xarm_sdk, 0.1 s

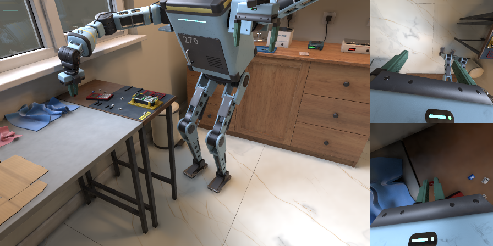R 622 -407 792, 3 -26 -96, -99 -13 0, 13. L 366 415 1093, 0 0 -100, 0 -100 0, 110. Base. Camera 1106 766 1288, -64 -56 -52, -65 76 -3
right.set_servo_cartesian([622.1, -406.7, 792.4, 179.9, -15.2, -82.8])
right.set_gripper_position(102)
left.set_servo_cartesian([365.7, 415.2, 1093.4, -179.9, 0.1, 0.0])
left.set_gripper_position(850)
base.move(0.0, 0.0, 0.0)

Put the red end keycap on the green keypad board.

right.set_servo_cartesian([599.2, -368.5, 810.9, 179.9, -15.2, -82.5])
right.set_gripper_position(93)
left.set_servo_cartesian([365.4, 415.0, 1093.6, -179.9, 0.0, 0.0])
base.move(-0.1, 0.0, 0.0)
